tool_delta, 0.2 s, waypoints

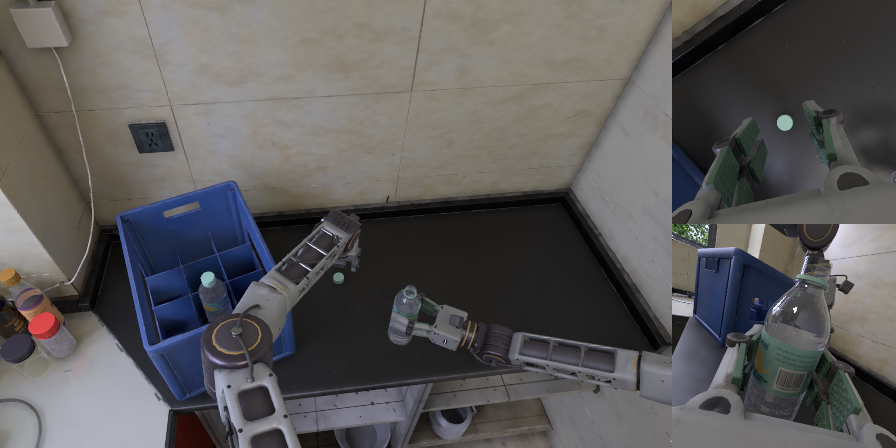R 173 959 580, -92 -1 40, 40 1 92, 55. L 28 973 741, 3 93 37, 99 2 -13, 56. Camera 1088, 1 75 67, 100 -1 0

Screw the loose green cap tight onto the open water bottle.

R501500500500500500496 L493502521502501489500
